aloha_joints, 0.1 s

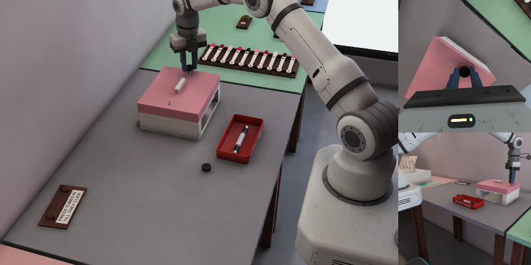R joints 34 56 63 0 62 -165, 636 -389 134, -1 0 -100, -75 -66 1, 25. Torso joints 535. Base. Camera 119 924 992, 27 -73 -63, -94 -33 -2
[0.592, 0.969, 1.096, -0.007, 1.078, -2.886, 0.23, 0.535, 0.000, 0.000, 0.000]

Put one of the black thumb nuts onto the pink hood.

[0.592, 0.981, 1.098, -0.008, 1.065, -2.877, 0.00, 0.535, 0.000, 0.000, 0.000]
